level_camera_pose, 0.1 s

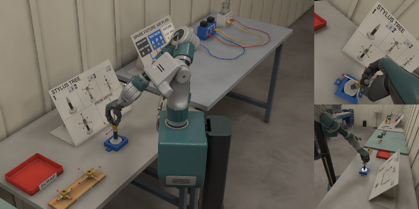R -193 1175 1681, 1 100 -1, -80 1 61, 17, tips 16 32 123, 23 63 125, 6 65 125, -10 42 57, -22 42 51. Base. Camera 1314, 0 54 84, 100 -1 0
R452794670501600499420501561017t500500500i500500500m500500500r500500500l500500500 B500500500

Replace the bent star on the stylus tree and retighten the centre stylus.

R452794670501600499401501513002t501512497i499495499m500493498r499502499l501499500
